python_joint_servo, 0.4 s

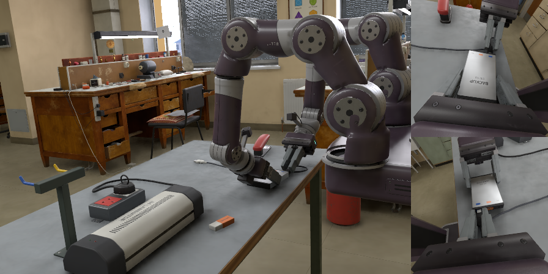R joints 16 15 62 97 -107 -58 -173, 326 -79 844, 5 83 -56, 100 -6 0, 15. L joints 4 28 46 100 -102 -56 -171, 354 30 840, -4 -82 -57, -100 5 0, 75. Torso joints 657. Base. Camera -149 993 1220, 57 -79 -22, -81 -58 -7
right.servo_j([0.284, 0.260, 1.084, 1.696, -1.862, -1.004, -3.023])
right.gripper.move(0.015)
left.servo_j([0.079, 0.480, 0.797, 1.741, -1.783, -0.980, -2.993])
left.gripper.move(0.075)
torso.move(0.657)
base.move(0.000, 0.000, 0.000)

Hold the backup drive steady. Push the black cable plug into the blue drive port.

right.servo_j([0.261, 0.262, 1.102, 1.681, -1.833, -1.016, -3.028])
right.gripper.move(0.000)
left.servo_j([0.071, 0.481, 0.800, 1.739, -1.771, -0.980, -2.996])
left.gripper.move(0.064)
